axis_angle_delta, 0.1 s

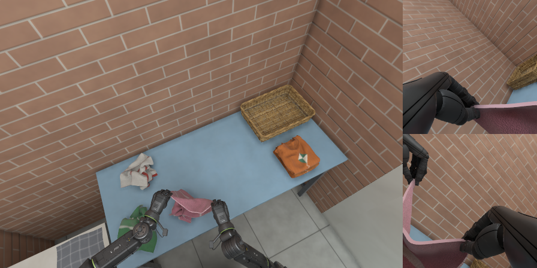R 460 -8 290, 66 18 -72, 70 20 69, 0, tips 13 32 105, 17 41 105, 5 42 107, -10 39 103, -23 40 92. L 516 188 297, 63 -30 -72, -65 31 -69, 0, tips 13 -32 105, 19 -41 105, 5 -41 107, -10 -38 102, -23 -40 92. Base. Camera 190 -17 1328, 53 4 -85, -5 -100 -7

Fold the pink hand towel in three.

right position: 1.4 -1.9 4.4; rotation: 0.05 -0.65 0.76 2.6; thumb: 0.4 2.9 -1.5; index: -0.1 -1.5 -0.7; middle: -0.1 -1.2 -0.7; ring: 0.0 0.0 0.0
left position: 0.4 -1.0 4.1; rotation: -0.10 -0.51 0.85 2.9; thumb: 0.4 -3.0 -1.5; index: -0.3 1.6 -0.8; middle: -0.1 1.1 -0.6; ring: 0.0 0.0 0.0; little: -0.1 -0.1 0.0
base: 0.0 0.0 0.0
